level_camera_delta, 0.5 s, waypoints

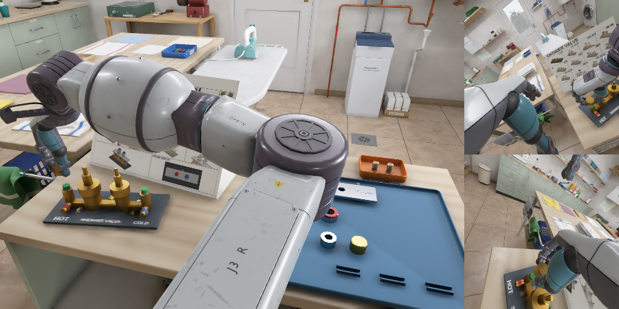R -396 422 664, 1 100 -1, -67 1 74, 21, tips 20 37 153, 34 79 155, 9 79 154. L -564 233 647, 0 100 0, -22 0 -98, 119, tips 21 14 152, 30 -130 154, 6 -130 154. Camera 547, 0 51 86, 100 1 0

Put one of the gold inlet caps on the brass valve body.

R499522500501499501485t502527491i498486496m499487494 L501499499500500500500
